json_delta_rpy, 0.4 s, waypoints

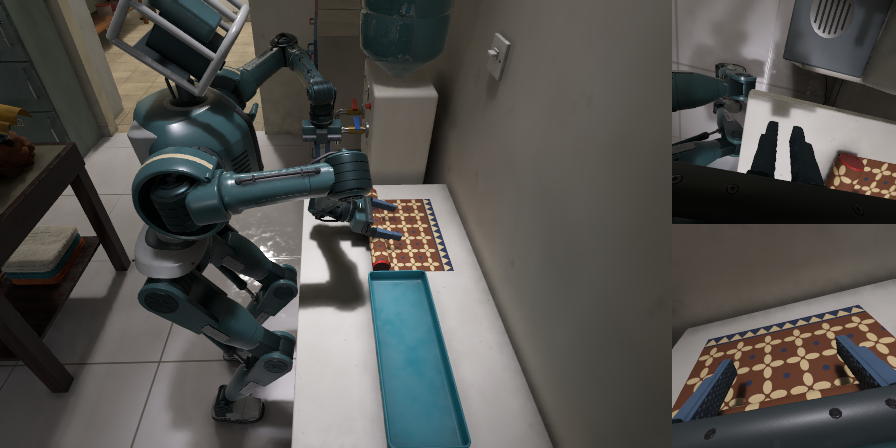R 503 -8 43, 95 -2 -31, -2 -100 0, 110. L 312 219 105, 1 0 -100, 100 -1 1, 15. Base. Camera 312 -829 752, 3 75 -66, 100 -4 0

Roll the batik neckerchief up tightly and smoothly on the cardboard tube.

{"right": {"position": {"x": -39.2, "y": 1.4, "z": 20.0}, "rotation": {"roll": 0.3, "pitch": -0.3, "yaw": 0.0}}, "left": {"position": {"x": 0.2, "y": -0.1, "z": 0.3}}, "base": {"forward": -0.1, "left": -0.1, "turn_left": 0.0}}
